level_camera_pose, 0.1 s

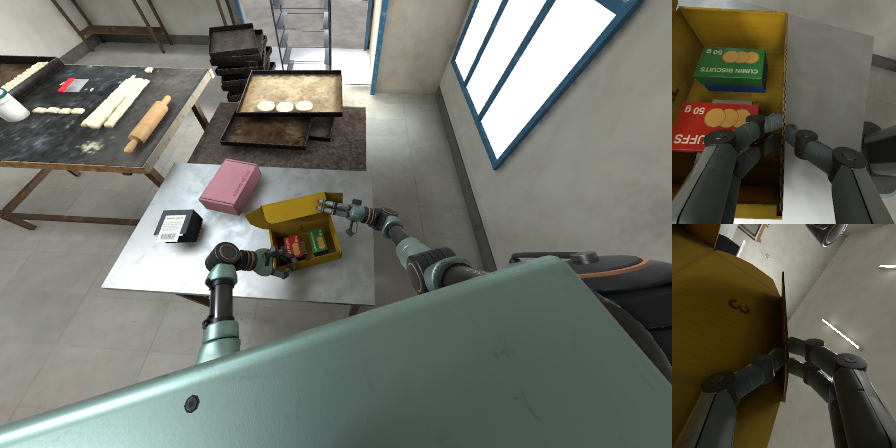R -49 609 430, -96 -27 7, 17 -78 -61, 0, tips 0 -6 143, 12 9 145, -12 8 145. L -152 743 272, 67 72 19, 26 0 -96, 0, tips 0 7 144, 12 -8 146, -12 -8 146. Base. Camera 805, 0 86 51, 100 0 0
R488652357404473507517422439000t500500500i500500500m500500500 L462686318567572519526500404000t500500500i500500500m500500500 B500500500

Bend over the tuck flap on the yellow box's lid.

R488652357403477510514416447000t500514492i500483492m500487494 L462686318567572518526500403000t500483491i500515493m500516492
